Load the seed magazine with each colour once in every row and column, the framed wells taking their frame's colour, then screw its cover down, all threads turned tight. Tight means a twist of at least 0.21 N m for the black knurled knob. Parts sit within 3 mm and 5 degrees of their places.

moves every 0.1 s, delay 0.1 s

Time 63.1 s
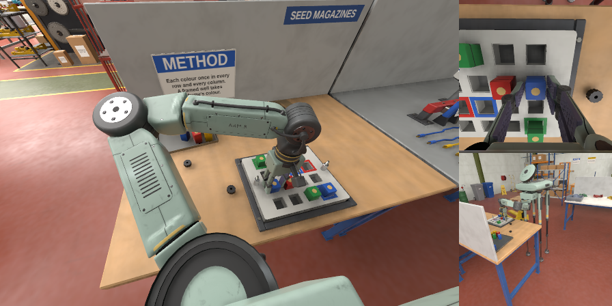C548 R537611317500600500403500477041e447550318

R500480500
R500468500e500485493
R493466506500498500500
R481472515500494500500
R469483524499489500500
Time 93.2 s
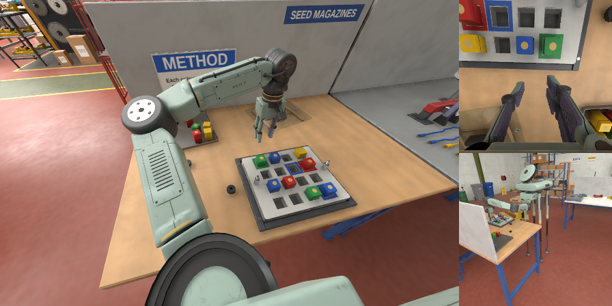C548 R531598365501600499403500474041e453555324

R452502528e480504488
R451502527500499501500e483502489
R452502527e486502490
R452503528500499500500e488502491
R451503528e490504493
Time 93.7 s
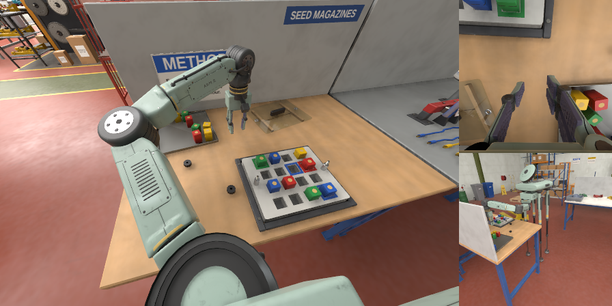C548 R505599380500600499404500473041e443558318

R451502527501499501500e494504497
R451502527501499501500e496503498
R451502528e499500499
R451502528501499500500
R453502527
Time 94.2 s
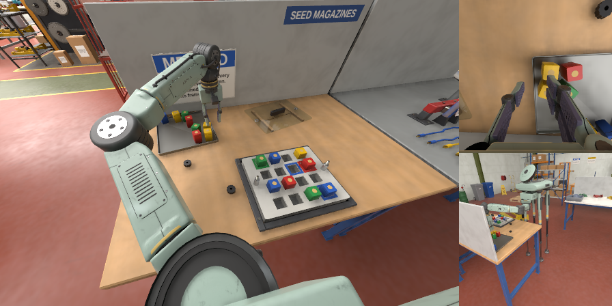C548 R479600395500600499404500471041e440559316

R453502527500499501500
R456502526
R460502524501499501500
R469501519
R481501512
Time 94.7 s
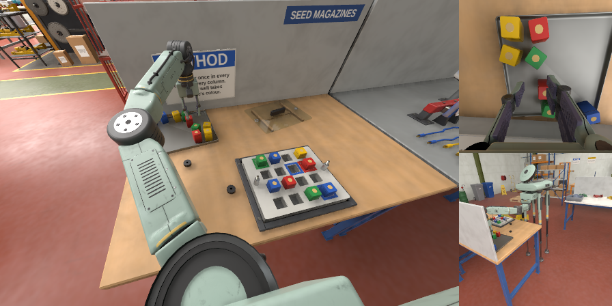C548 R457601407501600499405500470041e447560321

R492500507
R497500503
hold
hold
R501504500500499500500
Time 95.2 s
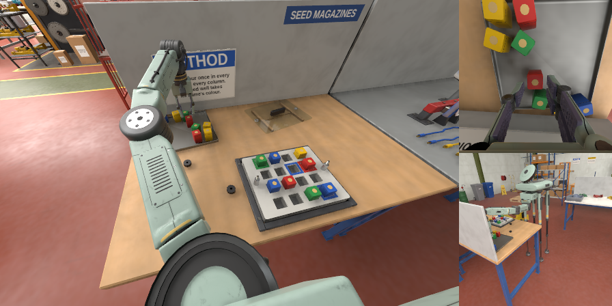C548 R449601411500600500405500469041e451560324

R501510500
R500517501
R500521501e494508497
R500519500
R500513499
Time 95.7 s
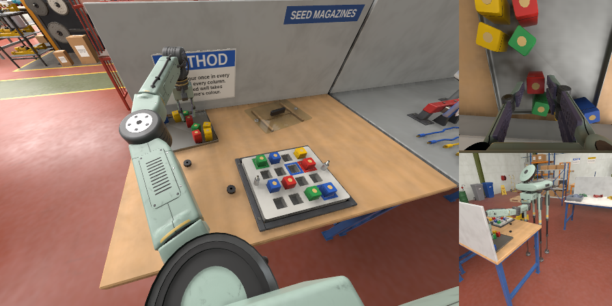C548 R450608412500600500405500469041e449563323

hold
R500502500
hold
hold
R500500500500499500485
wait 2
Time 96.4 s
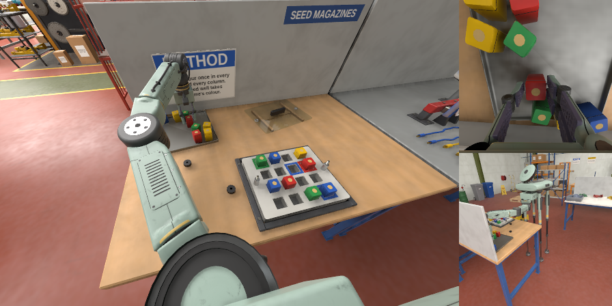C548 R450611412500600500405500468041e448565323

hold
hold
hold
R500496500500500500492
R500490500
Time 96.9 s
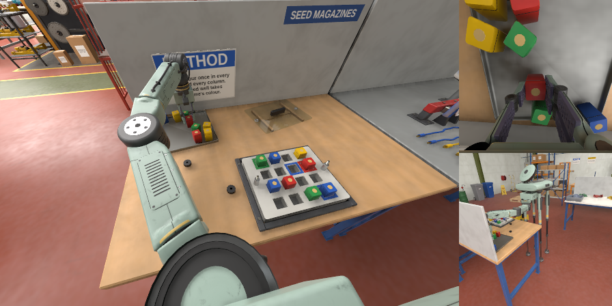C548 R450611412500600500405500468033e448565323

R500479500
R500466500
R505462498500502500500
R513466493500506500500
R524478486500511500500e489487490
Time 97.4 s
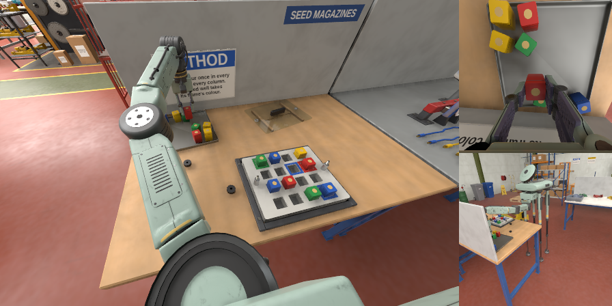C548 R451597411500600500405500470033e451559324

R534491480500515500500e481493486
R542499476500518500500
R544501476499519500500
R544501476499519499500
R544502475499519499500e493500495
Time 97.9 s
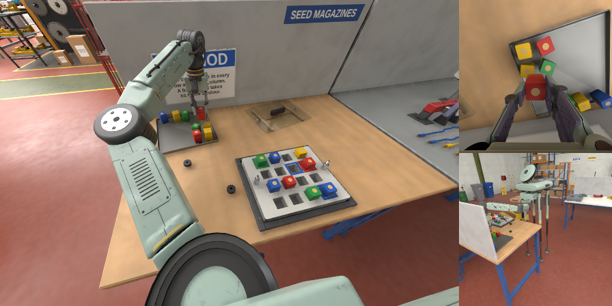C548 R471593400499600501400499500033e443556317

R544502475499519499500e496489493
R544501475499520499500e500488496
R544501475499520499500e502495500
R545502476499520499500e504500503
R545502476500519500500
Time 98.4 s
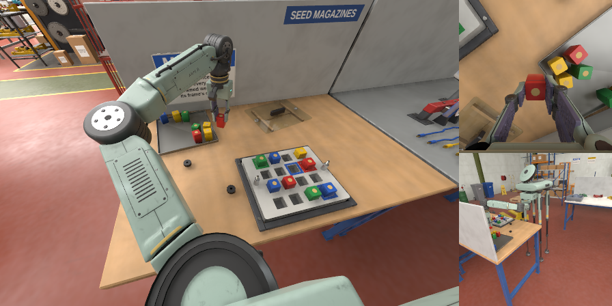C548 R494594387499600500406499535033e442553315

R544501475500519500500
R544500475499519499500
R544501476499519499500e513500509
R544501476499519500500
R544501475500520500500
